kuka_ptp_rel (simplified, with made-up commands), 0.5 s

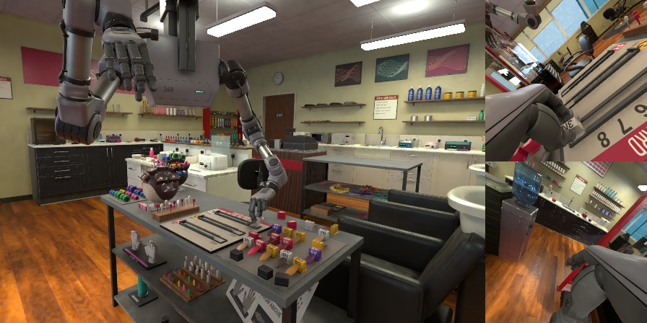R joints 39 21 114 -151 109 -166, 541 -209 504, 6 12 -99, 100 3 7, 96, tips 15 -12 123, 26 105 124, 5 106 125, -16 106 122, -40 102 103. L joints -38 33 105 89 -50 -99, 180 273 52, 15 -22 -96, -30 92 -26, 11, tips 15 -33 124, 22 -59 126, 5 -60 125, -12 -43 56, -28 -40 51. Torso joints 603. Base. Camera 1115 -271 431, -88 45 -13, 45 89 1

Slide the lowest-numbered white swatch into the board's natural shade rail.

R: PTP_REL {A1 -0.01, A2 -0.05, A3 0.02, A4 -0.04, A5 0.02, A6 0.00}
L: PTP_REL {A1 2.78, A2 -8.90, A3 5.05, A4 -27.40, A5 -10.34, A6 21.33}
L: GRIP(0.0)
